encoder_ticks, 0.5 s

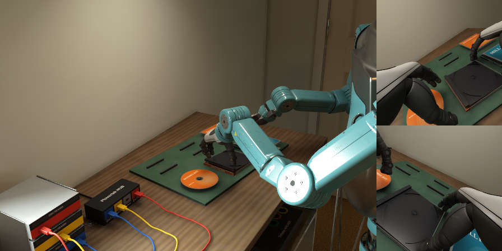R joints -1 38 -14 123 12 -64 63, 443 -268 43, 17 29 -94, 92 -40 4, 85, tips 15 -3 125, 21 97 125, 4 97 125. L joints 45 0 -50 85 29 -66 28, 490 -109 83, -14 -27 -95, -85 52 -2, 76, tips 15 -1 124, 21 -92 125, 4 -93 125. Torso joints 309. Base. Camera 337 1021 678, 20 -90 -39, -98 -21 -3
2041,2484,1894,3449,2187,1322,2764,85,15,-3,125,21,97,125,4,97,125,2557,2053,1475,3010,2383,1292,2365,76,15,-1,124,21,-92,125,4,-93,125,309,0,0,2048

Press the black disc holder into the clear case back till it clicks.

2040,2483,1894,3448,2187,1324,2764,86,15,-4,124,21,97,125,5,96,125,2635,2004,1383,2823,2475,1447,2339,76,15,-1,124,21,-92,125,4,-93,125,310,0,0,2048
